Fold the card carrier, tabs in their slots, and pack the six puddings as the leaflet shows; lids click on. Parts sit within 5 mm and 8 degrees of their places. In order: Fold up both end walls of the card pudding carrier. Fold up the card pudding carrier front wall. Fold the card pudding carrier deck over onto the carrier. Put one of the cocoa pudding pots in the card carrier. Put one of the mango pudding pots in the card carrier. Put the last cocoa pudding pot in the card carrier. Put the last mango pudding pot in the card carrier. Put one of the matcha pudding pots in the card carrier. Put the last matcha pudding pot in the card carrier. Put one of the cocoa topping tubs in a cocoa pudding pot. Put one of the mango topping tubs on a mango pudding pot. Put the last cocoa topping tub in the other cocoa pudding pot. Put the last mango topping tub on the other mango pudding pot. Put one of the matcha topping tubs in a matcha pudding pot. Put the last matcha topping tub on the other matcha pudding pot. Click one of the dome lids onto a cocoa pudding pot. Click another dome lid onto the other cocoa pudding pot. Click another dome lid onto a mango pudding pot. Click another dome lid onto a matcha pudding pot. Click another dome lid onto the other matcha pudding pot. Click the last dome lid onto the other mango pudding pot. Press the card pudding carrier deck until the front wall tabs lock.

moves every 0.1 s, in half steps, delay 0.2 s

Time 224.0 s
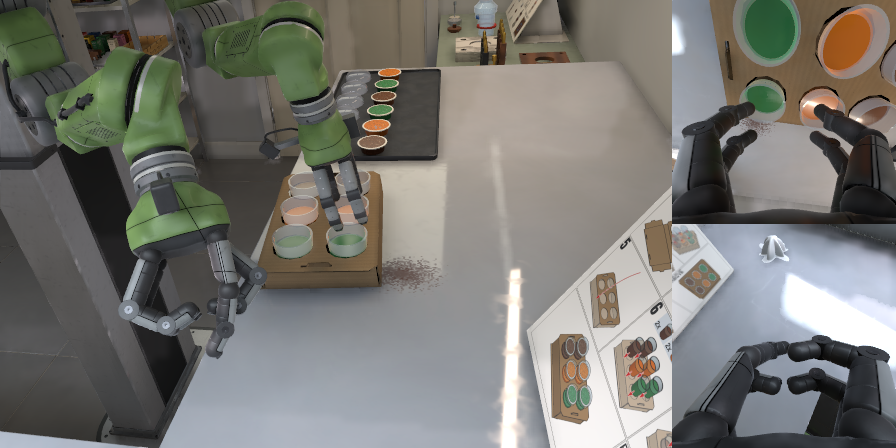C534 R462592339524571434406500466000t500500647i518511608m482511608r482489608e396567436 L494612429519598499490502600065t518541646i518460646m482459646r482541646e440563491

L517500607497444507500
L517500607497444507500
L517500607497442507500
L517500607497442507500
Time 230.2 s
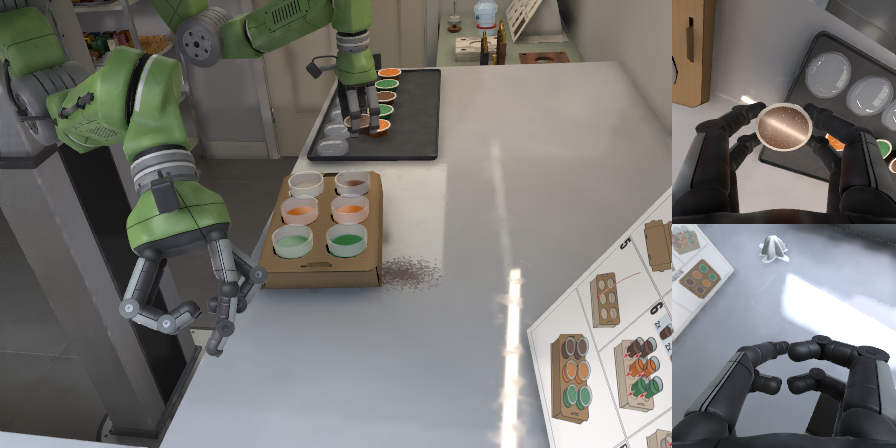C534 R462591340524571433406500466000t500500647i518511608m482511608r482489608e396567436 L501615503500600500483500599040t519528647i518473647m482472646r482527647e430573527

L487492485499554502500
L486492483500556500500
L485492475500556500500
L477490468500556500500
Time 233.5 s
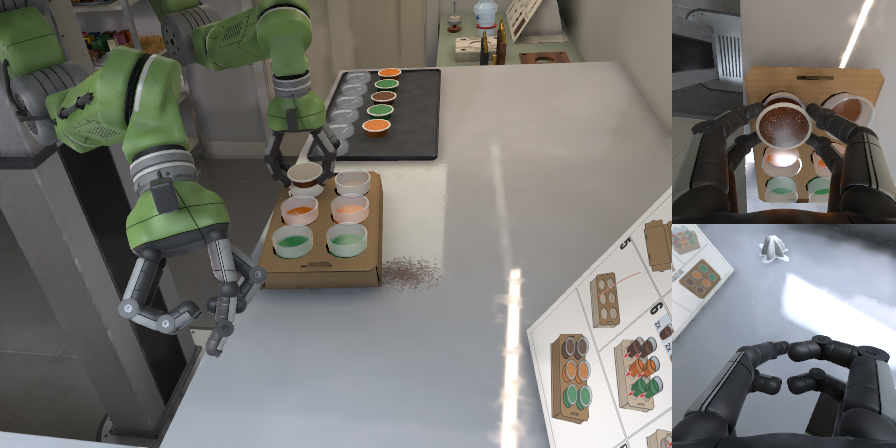C534 R462591340524571434406500466000t500500647i518511608m482511608r482489608e396567436 L475617461500600500600500491045t519532647i518471645m482469646r482530647e426570518

Li500488502
Li500488503
Li500487503
hold
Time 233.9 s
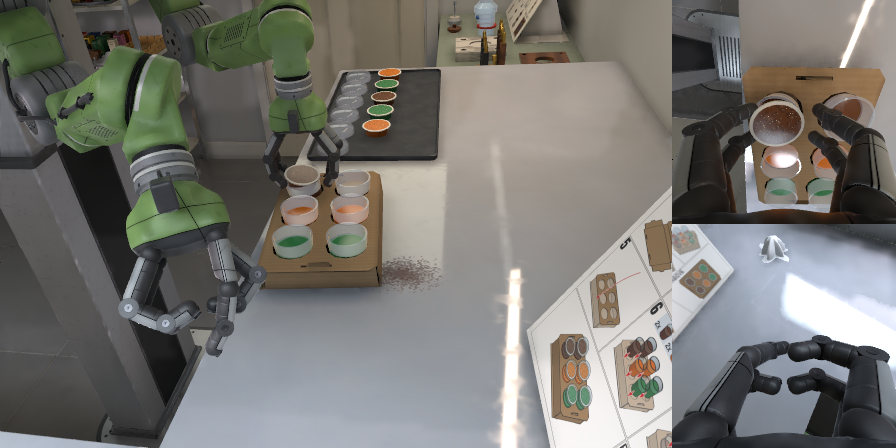C534 R462591340524571433406500466000t500500647i518511608m482511608r482489608e396567436 L476618461500600500600500491059t519539647i518464644m482461646r482539647e427570518

L493502506
L497480501i500504500
L497474501i500508500
L499476502i500508499
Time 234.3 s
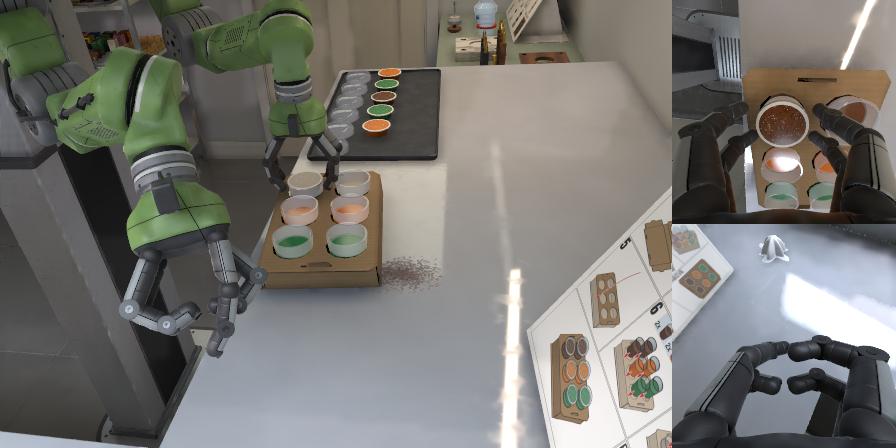C534 R462592339524571434406500466000t500500647i518511608m482511608r482489608e396567436 L475619461500600501600500491071t519539647i518452647m482461646r482539647e426570518

L499484502
hold
Li500501500
hold
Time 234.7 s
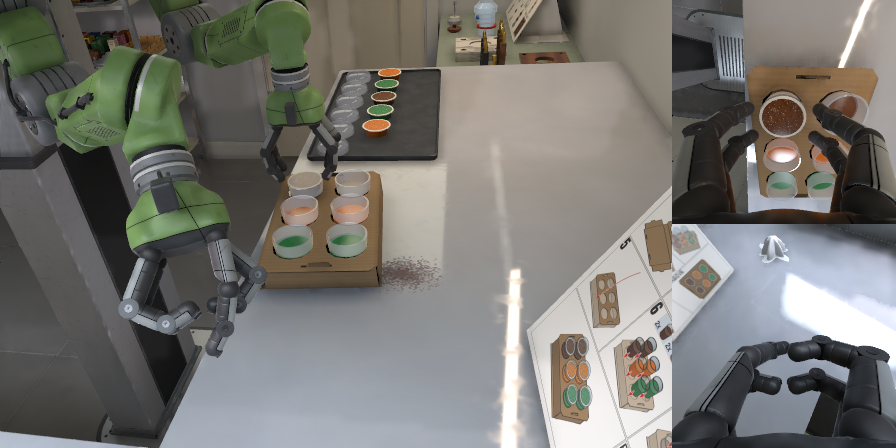C534 R462591340524571433406500466000t500500647i518511608m482511608r482489608e396567436 L475614461500600500600500491063t519539647i518459646m482461646r482539647e426569518

L498498504
L499488506
L503478517t500502500i500499500m500498500r500502500
L519482546
L535492578500502500500
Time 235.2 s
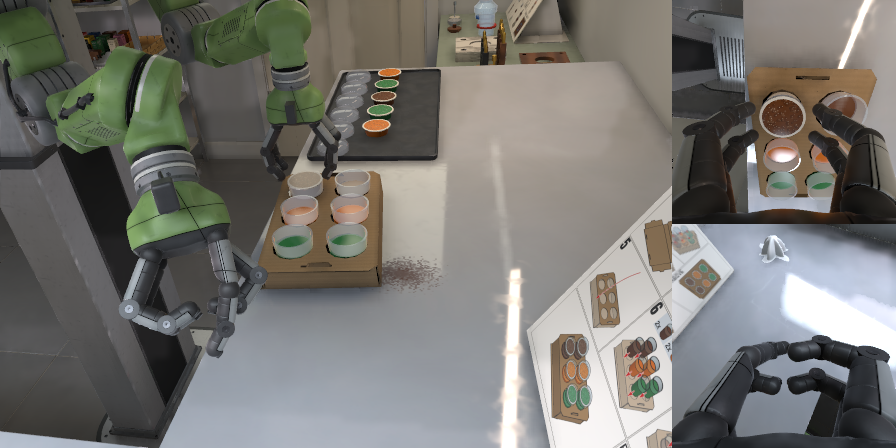C534 R462591340524571434406500466000t500500647i518511608m482511608r482489608e396567436 L476614461500600500600500491063t519539647i518460646m482461646r482539647e426569518

L548500601500504500500
L554500613500504500500
L555500620500504500500
L555498620503506499500
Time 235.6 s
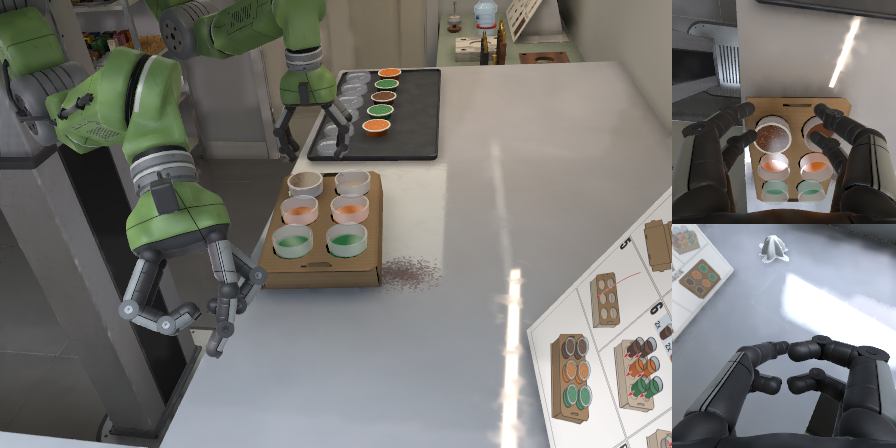C534 R462592339524571434406500466000t500500647i518511608m482511608r482489608e396567436 L482611475500600499599500490065t519541647i518460646m482460646r482540647e425568523

L556498618503506499500
L554502617503504499500
L554506617501504498500
L555512615503504499500
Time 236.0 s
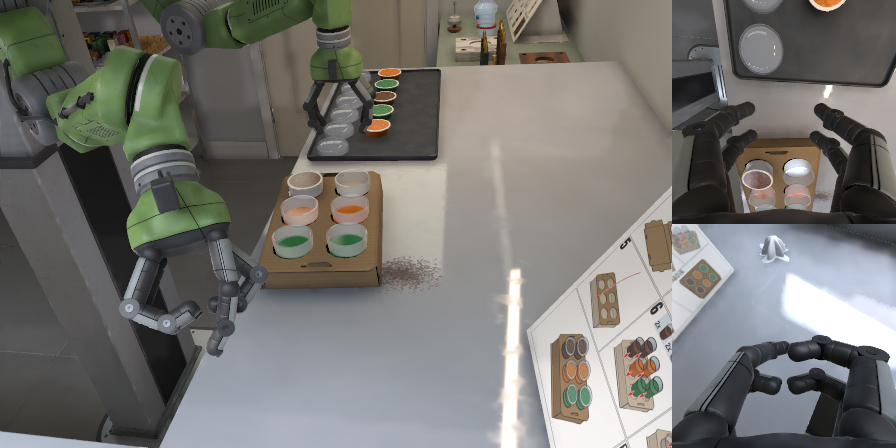C534 R462591340524571434406500466000t500500647i518511608m482511608r482489608e396567436 L494611499500600499599500486065t519541647i518460646m482460646r482541647e425567528

L551524609
L545532598
L533530572
L522522548
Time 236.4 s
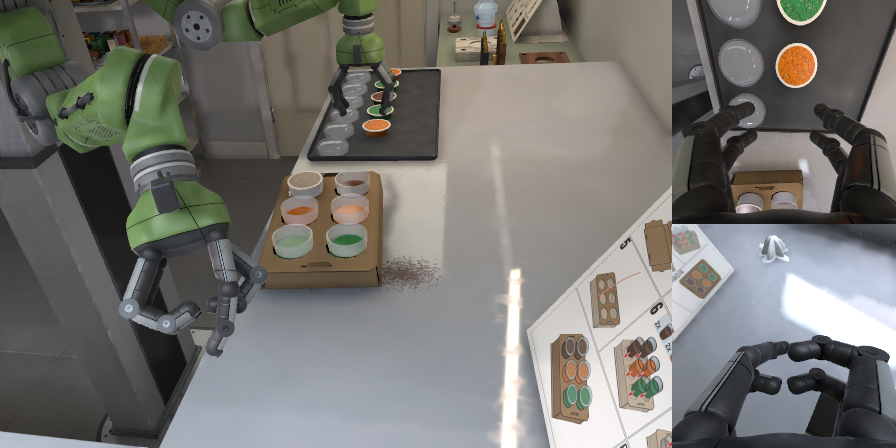C534 R462591340524571434406500466000t500500647i518511608m482511608r482489608e396567436 L505614523499600499599501484065t519541647i518460646m482460646r482541647e430566531

L510512522
L501502507
hold
hold
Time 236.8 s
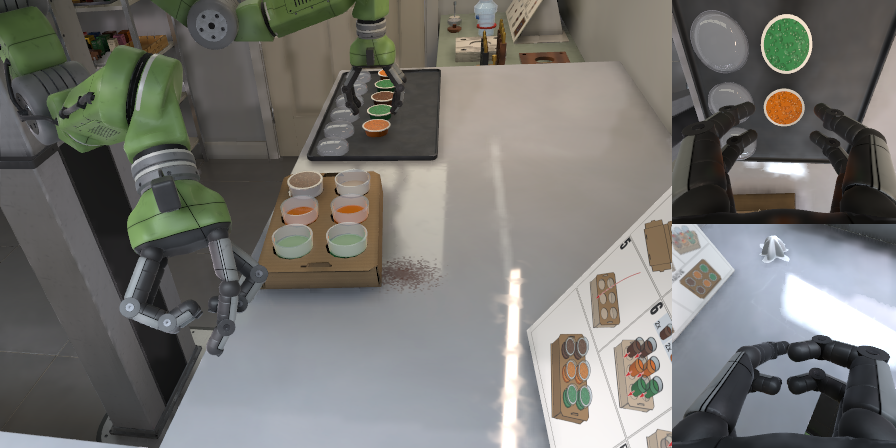C534 R462591340524571433406500466000t500500647i518511608m482511608r482489608e396567436 L510619534499600500599501484065t519541647i518460646m482460646r482541647e434567533

hold
L499500502
L499508502
L499522502
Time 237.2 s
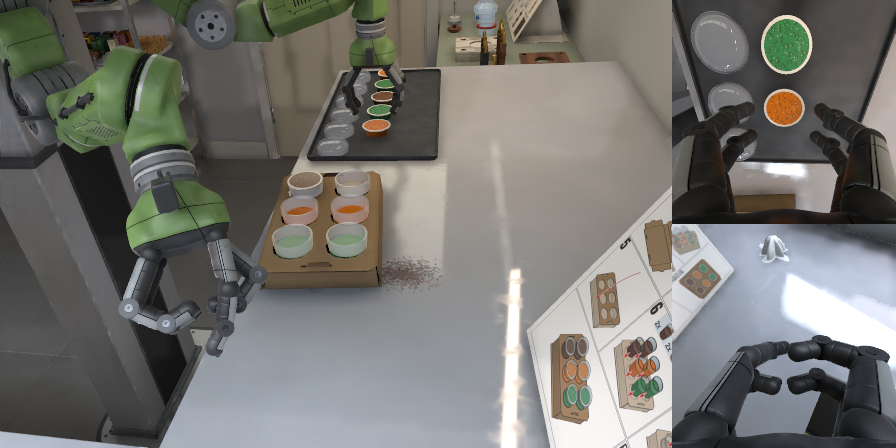C534 R462591340524571433406500466000t500500647i518511608m482511608r482489608e396567436 L510619534500600500599500484065t519541647i518460646m482460646r482541647e434567533

L497534501
L497542501
L497542501
L499536502
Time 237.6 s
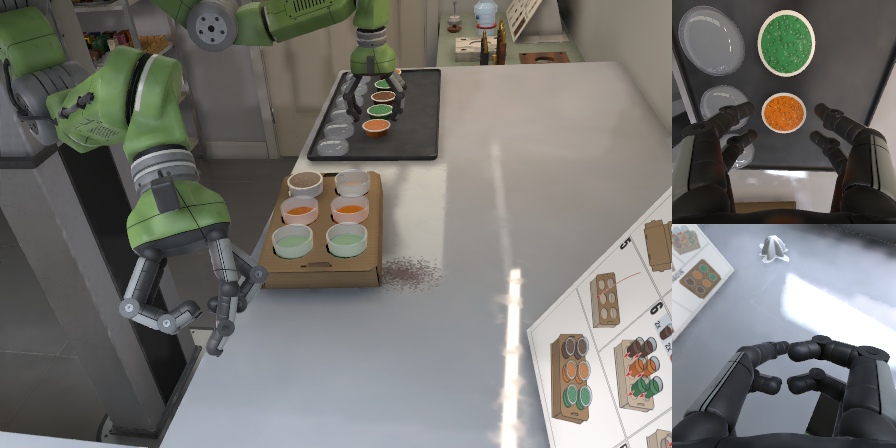C534 R462591340524571433406500466000t500500647i518511608m482511608r482489608e396567436 L510624534500600500599500484065t519541647i518460646m482459646r482541647e434568533

L499524502
hold
hold
hold
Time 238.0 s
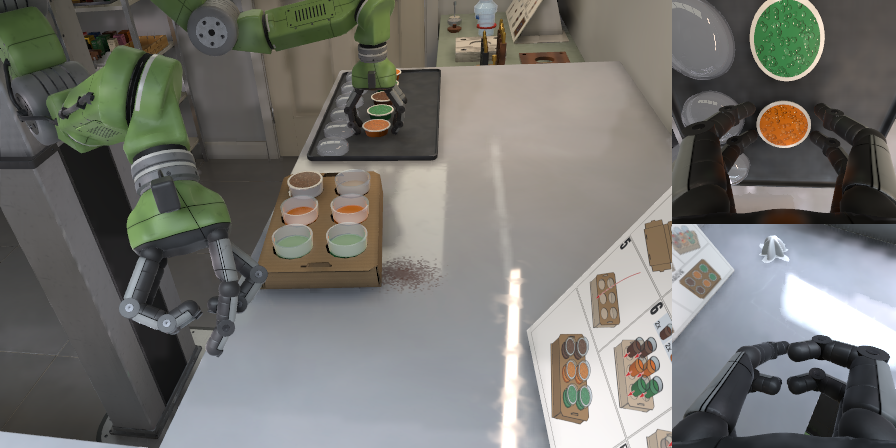C534 R462591340524571433406500466000t500500647i518511608m482511608r482489608e396567436 L510631534500600500599500484065t519541647i518460646m482459646r482541647e433570533

Lt500494500i500506500m500506500r500494500
Lt500489500i500510500m500511500r500489500
L497500501t500497500i500505500m500505500r500495500
Lt500499500i500501500m500501500r500499500
Lt500497500i500504500m500503500r500497500
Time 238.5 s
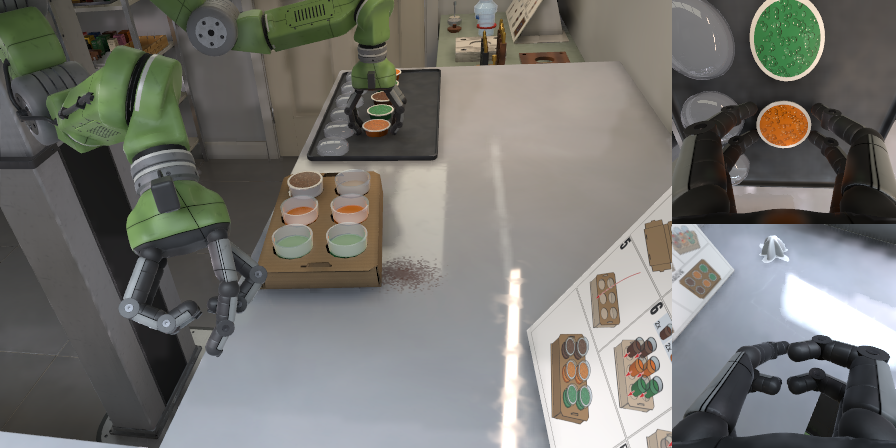C534 R462591340524571433406500466000t500500647i518511608m482511608r482489608e396567436 L510631534500600500599500484056t519536647i518464646m482464646r482536647e433570533

Lt500494499i500506499m500506499r500493499
Lt500498500i500502500m500502500r500498500
Lt500498500i500503500m500503500r500497500
Lt500494499i500508499m500508499r500492499
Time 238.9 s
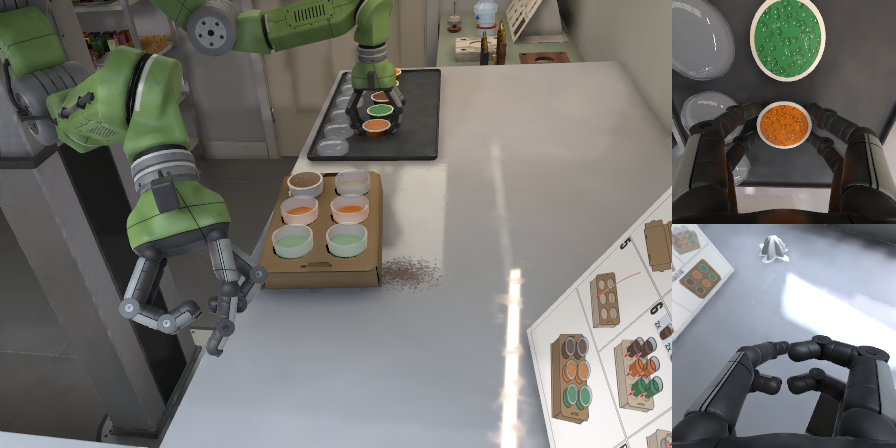C534 R462591340524571433406500466000t500500647i518511608m482511608r482489608e396567436 L510631534500600500599500484047t519532647i518469646m482468646r482532647e433570533

Lt500488498i500515497m500515497r500485497
Lt500491498i500512497m500512497r500488497
Lt500496499i500505499m500506499r500495499
Lt500499499i500502499m500503499r500498499
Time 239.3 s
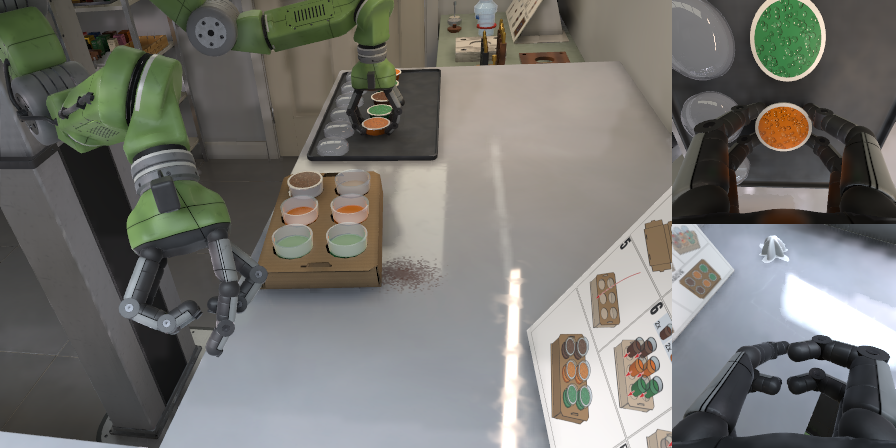C534 R462591340524571433406500466000t500500647i518511608m482511608r482489608e396567436 L510631534500600500599500484037t519527646i518474646m482473646r482526646e433570533

Lt500501500i500499500m500501500r500499500
Li500499500m500501500r500501500
L498490499t500501500i500498501m500499500r500501500
L498474499t500501500i500498501r500502500
L494456489m500499500
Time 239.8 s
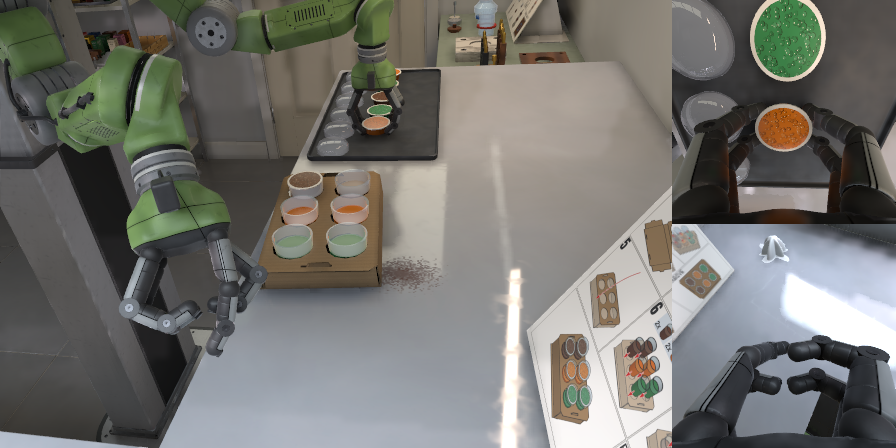C534 R462591340524571433406500466000t500500647i518511608m482511608r482489608e396567436 L510631534500600500599500484038t519527646i518473646m482473646r482527646e433570533

L485444467t500499500i500501500m500501500r500499500
L474446437i500501500m500501500r500499500
L462460410500498500500
L455472391500496500500
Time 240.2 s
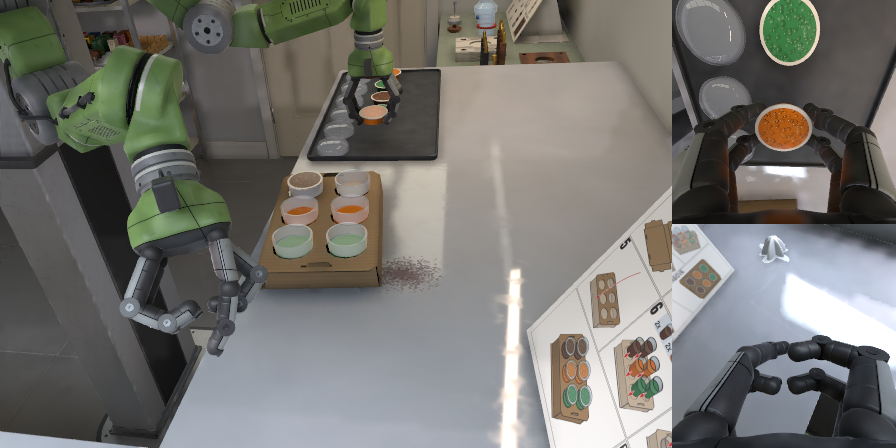C534 R462591340524571433406500466000t500500647i518511608m482511608r482489608e396567436 L508622529500600500599500484040t519528646i518472646m482472646r482528646e432569533

L451476385499496502500
L451478385497496501500
L453478386497496501500
L453482386
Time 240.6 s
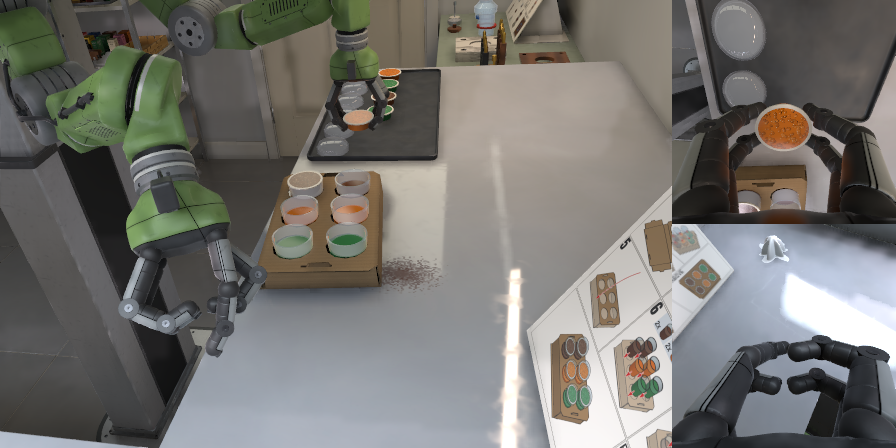C534 R462591340524571433406500466000t500500647i518511608m482511608r482489608e396567436 L499616507501600501599499486039t519528646i518473646m482472646r482527646e427568529

L453486386497498501500
L451490385497498501500
L452494383497496501500
L452496383
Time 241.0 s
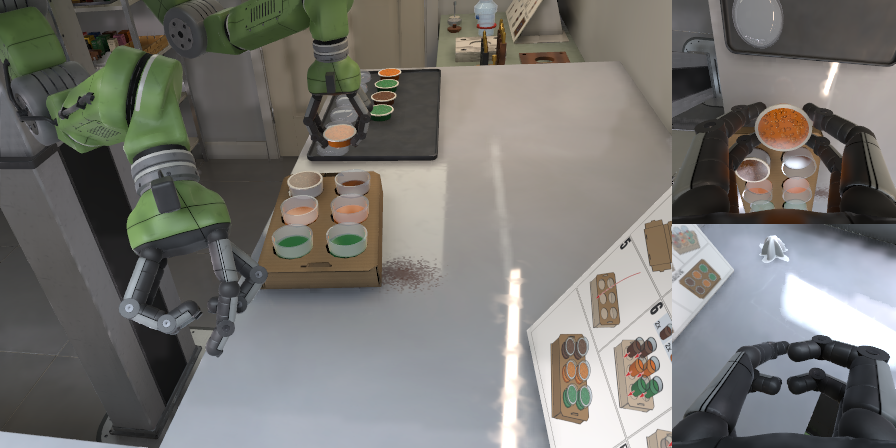C534 R462591340524571433406500466000t500500647i518511608m482511608r482489608e396567436 L490613483501600501599499488039t519528646i518473646m482472646r482527646e427568525

L452498384499498502500
L453498386499498502500
L453498391497498501500
L461498407
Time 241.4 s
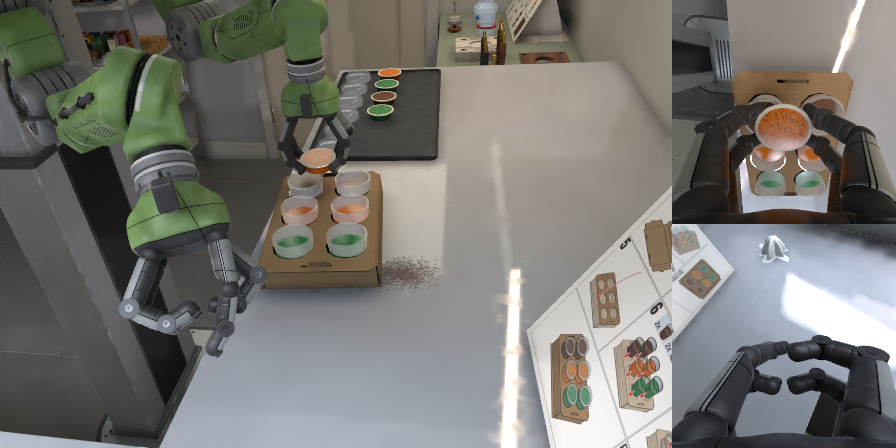C534 R462591340524571433406500466000t500500647i518511608m482511608r482489608e396567436 L482612462501600501599500490039t519528646i518473646m482472646r482527646e430567516

L472498437497498501500
L484498464
L492500488
hold
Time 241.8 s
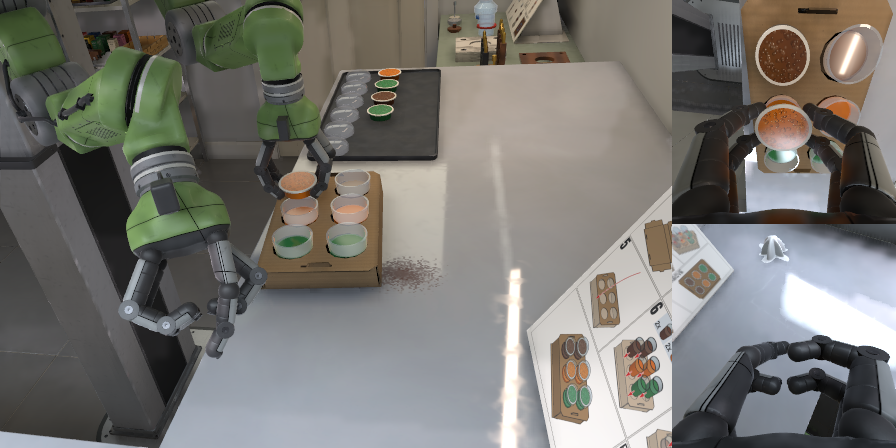C534 R462592339524571434406500466000t500500647i518511608m482511608r482489608e396567436 L474612443500600501600500491039t519528646i518473646m482472646r482527646e432565505

L498500504498500499500
hold
hold
L499508502
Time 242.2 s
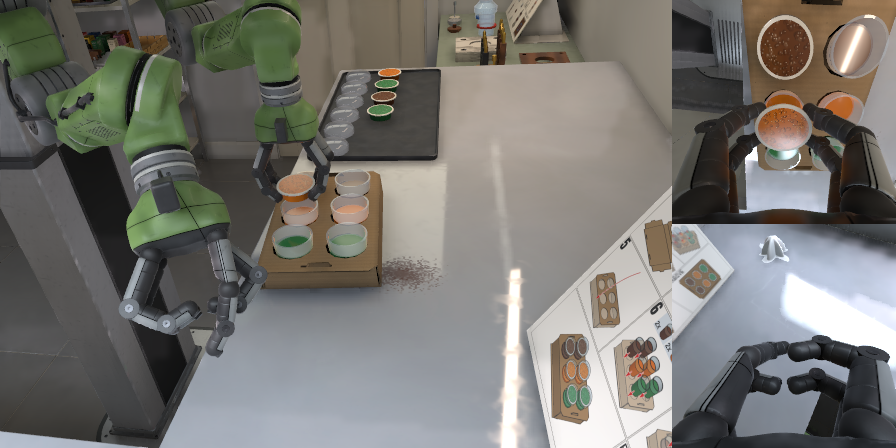C534 R462591340524571433406500466000t500500647i518511608m482511608r482489608e396567436 L473612441500600500600500492039t519528646i518473646m482472646r482527646e432565504

L499518502
L498524504m500501500
L499520502t500501500i500499500m500499500r500501500
L499512502t500502500i500498500m500498500r500502500
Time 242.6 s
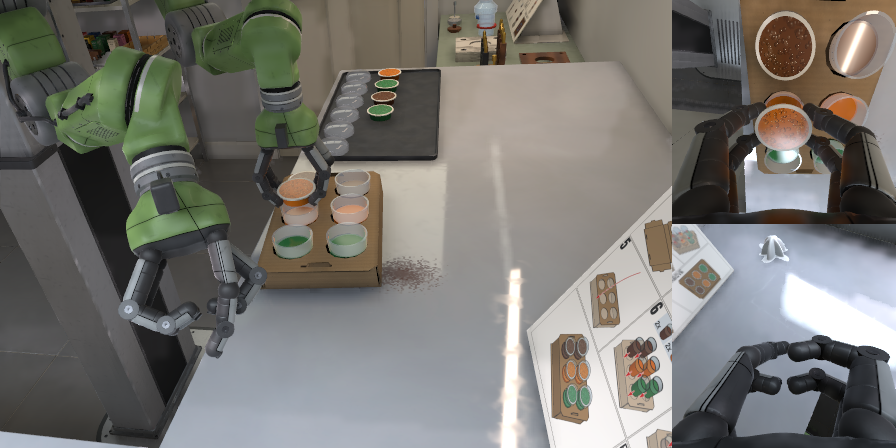C534 R462592339524571434406500466000t500500647i518511608m482511608r482489608e396567436 L473615441500600500600500491039t519528646i518473646m482472646r482527646e432566505

L499504502t500503500i500497500m500497500r500503500
L498506504t500503500i500497500m500497500r500503500
L498510504t500506500i500492500m500494500r500506500
L498514504t500508500i500486501m500492500r500509500
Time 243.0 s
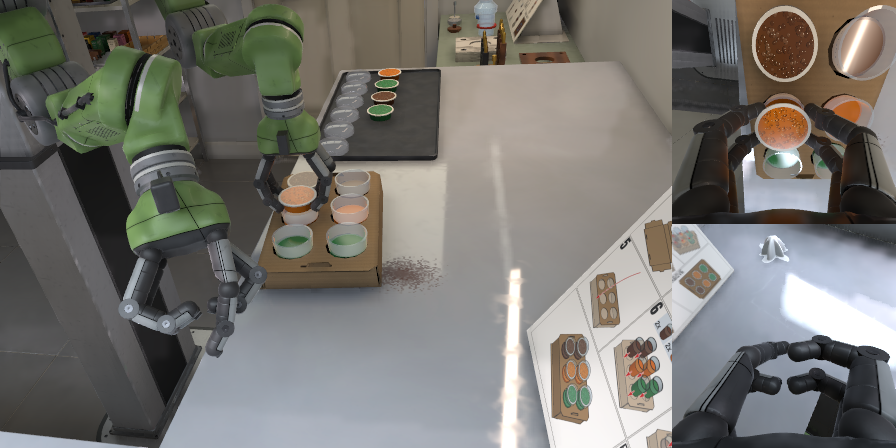C534 R462591340524571434406500466000t500500647i518511608m482511608r482489608e396567436 L474617441500600500600500491042t519530646i518472646m482470646r482529646e432567505

L498516504t500507500i500485501m500493500
Li500486502m500495500
Li500486503
Li500486503
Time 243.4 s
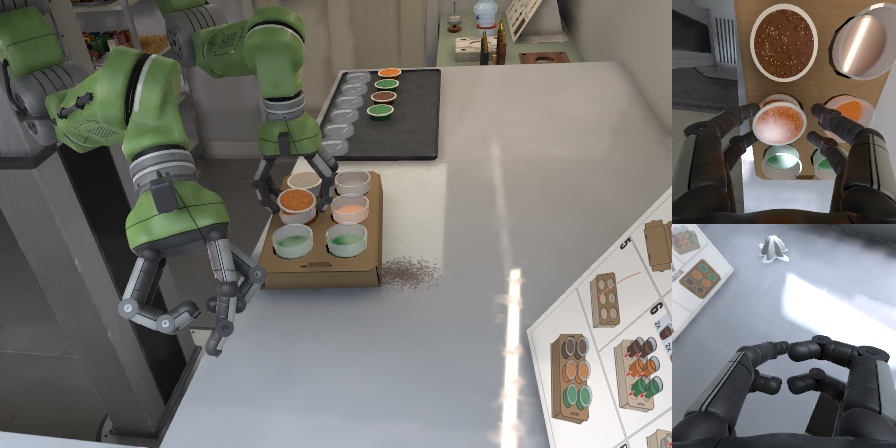C534 R462591340524571433406500466000t500500647i518511608m482511608r482489608e396567436 L474618441500600500600500491056t519538646i518466644m482462646r482537646e432567505

Lt500501501i500485504r500501501
L493512506i500485504
L497492501i500501500
L497478503i500508499
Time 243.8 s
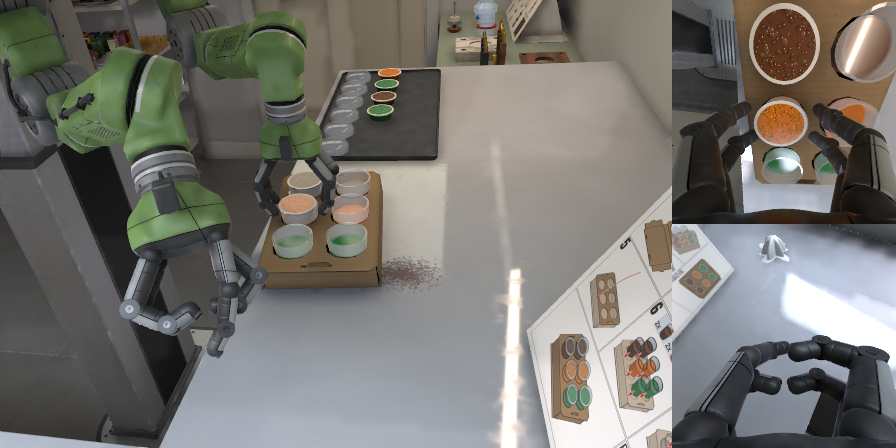C534 R462592340524571434406500466000t500500647i518511608m482511608r482489608e396567436 L474620441499600501600501491070t519539647i518453647m482461646r482539646e432567505

L498472504i500509499
L499476502
L499486502
L499494502
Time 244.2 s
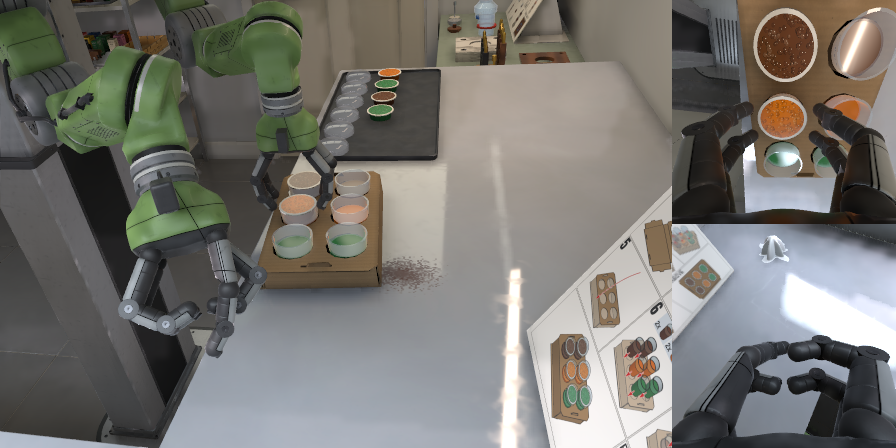C534 R462591340524571434406500466000t500500647i518511608m482511608r482489608e396567436 L473616441500600500600500491065t519540647i518459647m482461646r482539647e431567505

hold
hold
L501488507
L504478520t500501500i500499500m500498501r500502500
L513480552
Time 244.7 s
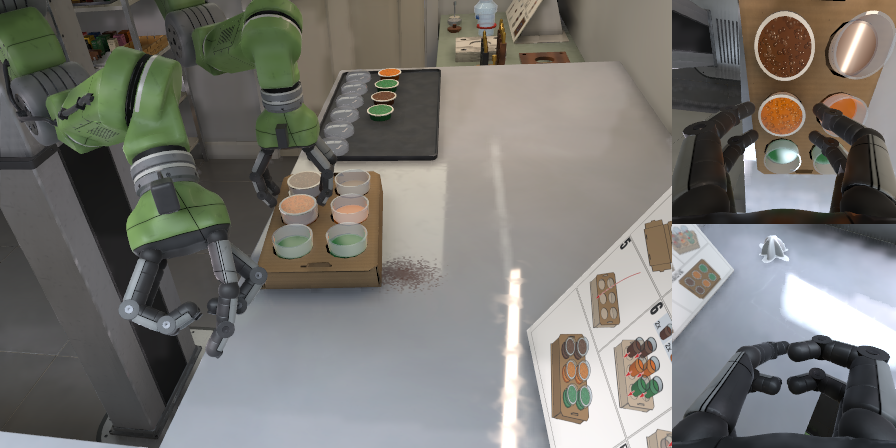C534 R462592339524571434406500466000t500500647i518511608m482511608r482489608e396567436 L474614441500600500600500491064t519540647i518460647m482461646r482539647e432566505

L526492587500502500500
L536498613
L539500626500502500500
L540500628502502501500
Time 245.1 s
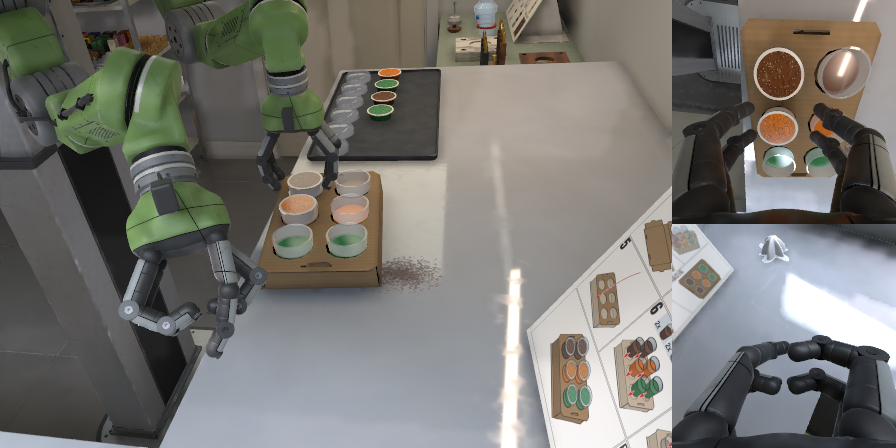C534 R462592339524571434406500466000t500500647i518511608m482511608r482489608e396567436 L477611451500600500600499491065t519540647i518459647m482459647r482541647e430567511

L540502628502504501500
L542500629
L542500629503502499500
L542500629503502499500
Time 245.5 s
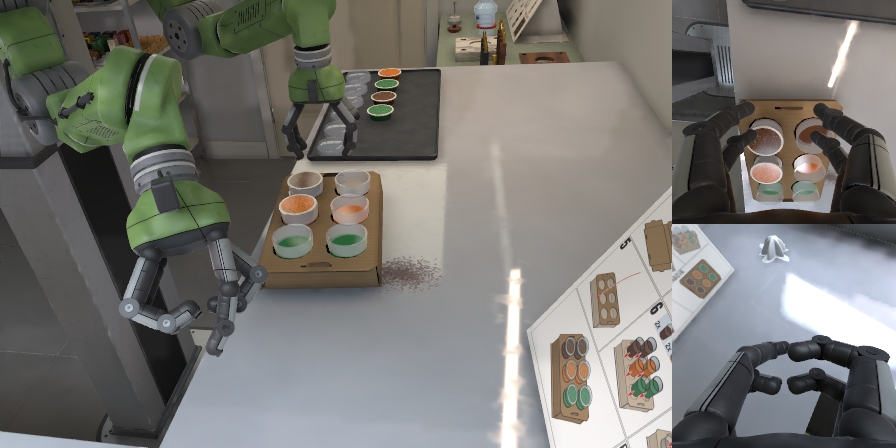C534 R462591340524571434406500466000t500500647i518511608m482511608r482489608e396567436 L485611477500600499599500489065t519540647i518459647m482459647r482541647e426568523

L541500631
L541500631503502499500
L541500631503504499500
L542500629
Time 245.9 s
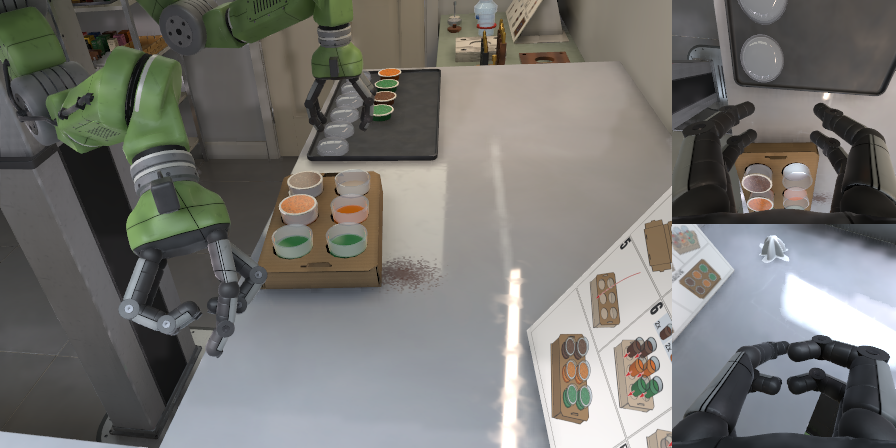C534 R462591340524571434406500466000t500500647i518511608m482511608r482489608e396567436 L494611503500600499599500488065t519540647i518459647m482459647r482541647e424567529

L542498629503502499500
L541500631503502499500
L541500631
L542504629503502499500
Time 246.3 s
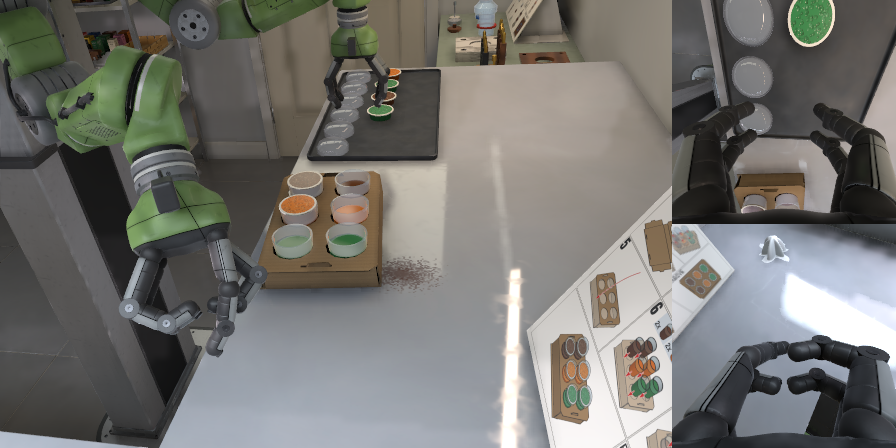C534 R462591340524571434406500466000t500500647i518511608m482511608r482489608e396567436 L502611529499600499599500486065t519540647i518459647m482459647r482541647e428565533

L540510628503504499500
L537522620
L534532608
L525530580
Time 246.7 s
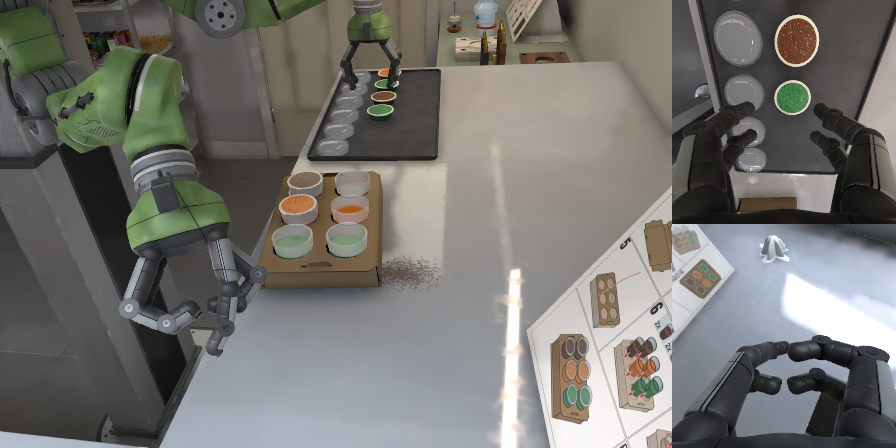C534 R462591340524571434406500466000t500500647i518511608m482511608r482489608e396567436 L511613556499600499599501484065t519540647i518459647m482459647r482541647e438563539

L517522554
L507512527
hold
hold
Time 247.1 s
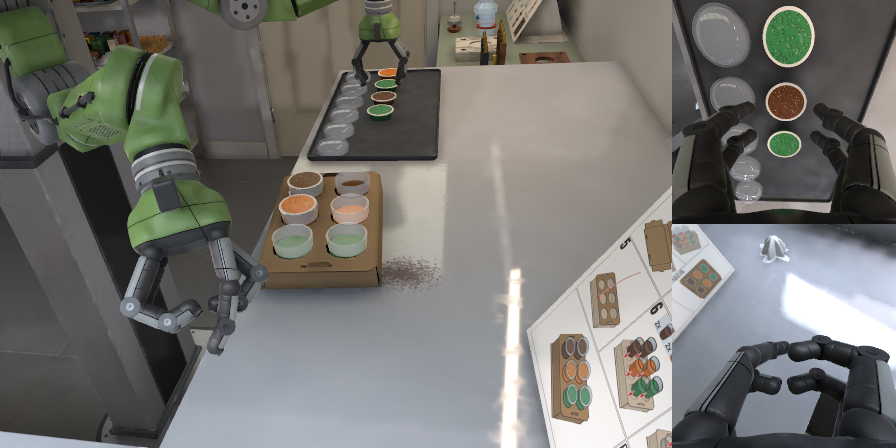C534 R462591340524571433406500466000t500500647i518511608m482511608r482489608e396567436 L517619573499600499599501483065t519540647i518459647m482459647r482541647e445562546

hold
hold
hold
L500514500
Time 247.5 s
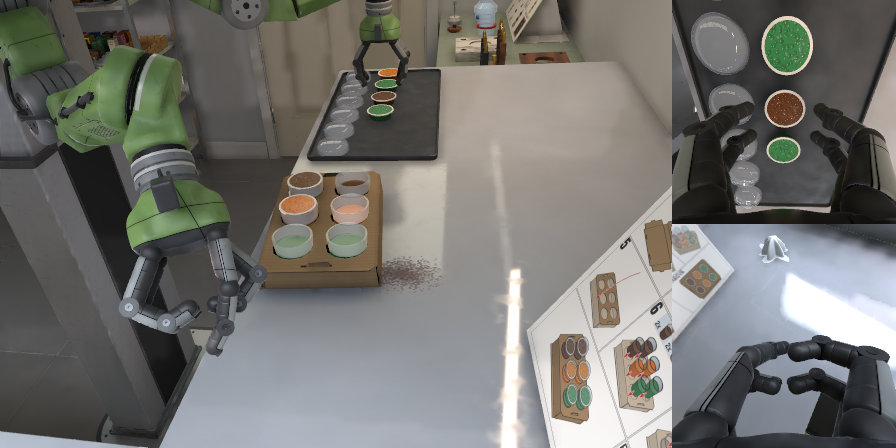C534 R462591340524571433406500466000t500500647i518511608m482511608r482489608e396567436 L517619574500600500599500483065t519540647i518459647m482459647r482541647e446562546

L500528500
L498540499
L498542499
L498538499
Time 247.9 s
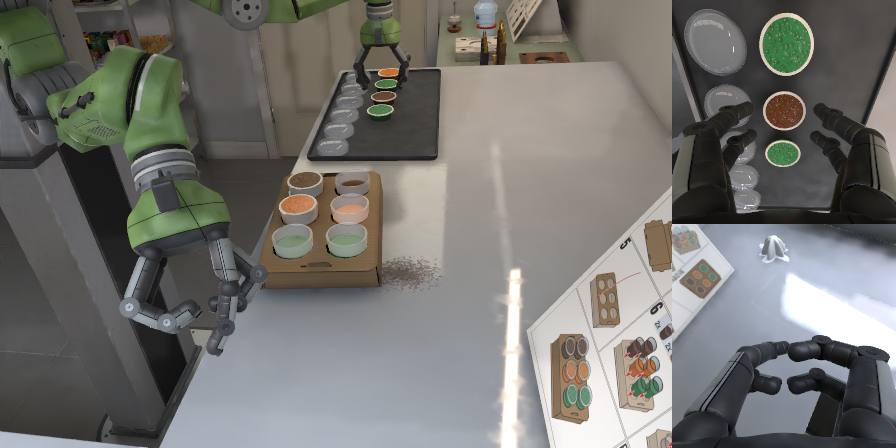C534 R462591340524571433406500466000t500500647i518511608m482511608r482489608e396567436 L517621574500600500599500483065t519540647i518459647m482459647r482541647e446563546

L498530499
L498516499
L498504499
hold
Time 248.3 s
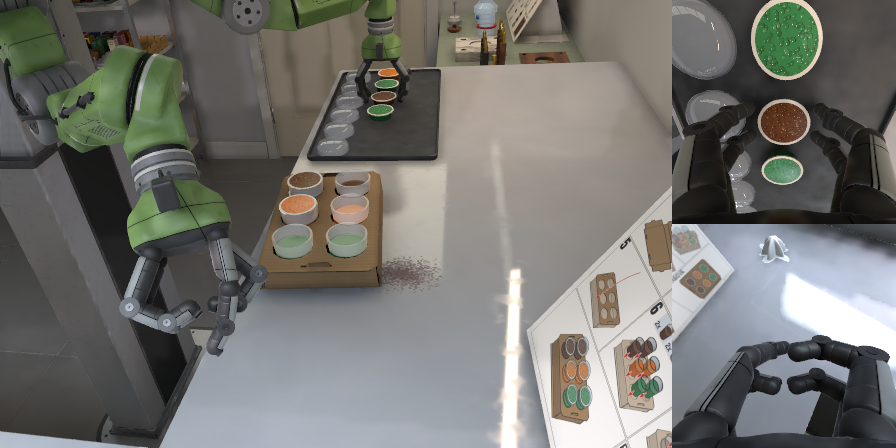C534 R462591340524571433406500466000t500500647i518511608m482511608r482489608e396567436 L517630574499600500599501483065t519540647i518459647m482459647r482541647e446565546

Lt500497500i500503500m500503500r500497500
Lt500492500i500508500m500508500r500492500
L497500501t500498499i500502499m500502499r500498499
Lt500494499i500509499m500509499r500491499
Li500504500m500504500r500496500
